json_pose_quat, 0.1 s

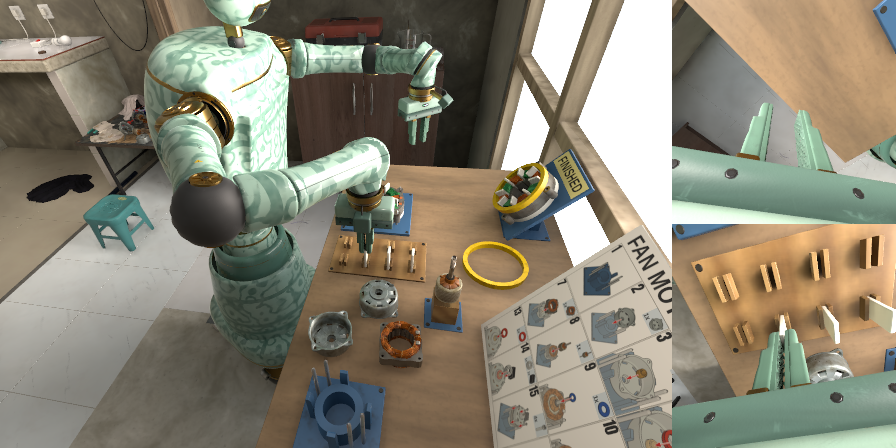R 444 -261 60, 0 0 -100, 100 1 0, 4. L 532 161 100, 0 0 -100, -82 -57 0, 24. Base. Camera 534 -807 593, -20 74 -64, 98 21 -7
{"right": {"position": [0.444, -0.261, 0.060], "rotation": [0.001, -0.705, -0.709, 0.000], "gripper": 0.004}, "left": {"position": [0.532, 0.161, 0.100], "rotation": [0.001, -0.886, 0.464, -0.001], "gripper": 0.024}, "base": [0.000, 0.000, 0.000]}

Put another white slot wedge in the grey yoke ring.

{"right": {"position": [0.443, -0.260, 0.077], "gripper": 0.000}}
